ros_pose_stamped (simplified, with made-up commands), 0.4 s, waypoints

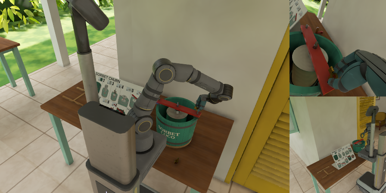R 355 -191 990, -16 23 -96, 81 58 0, 11, tips 13 26 104, 18 51 105, 3 49 105. Base. Camera -545 -388 1700, 69 42 -59, 52 -86 1
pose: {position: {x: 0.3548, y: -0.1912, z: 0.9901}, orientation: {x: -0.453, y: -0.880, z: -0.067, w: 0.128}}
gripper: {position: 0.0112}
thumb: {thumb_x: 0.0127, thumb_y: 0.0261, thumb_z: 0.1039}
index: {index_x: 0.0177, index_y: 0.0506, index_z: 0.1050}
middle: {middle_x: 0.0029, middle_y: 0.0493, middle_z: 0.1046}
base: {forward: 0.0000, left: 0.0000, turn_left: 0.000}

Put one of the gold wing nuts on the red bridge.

pose: {position: {x: 0.3560, y: -0.1929, z: 0.9862}, orientation: {x: -0.456, y: -0.879, z: -0.046, w: 0.130}}
gripper: {position: 0.0000}
thumb: {thumb_x: 0.0140, thumb_y: 0.0378, thumb_z: 0.1006}
index: {index_x: 0.0172, index_y: 0.0423, index_z: 0.1023}
middle: {middle_x: 0.0033, middle_y: 0.0456, middle_z: 0.1030}
base: {forward: 0.0000, left: -0.0001, turn_left: 0.000}
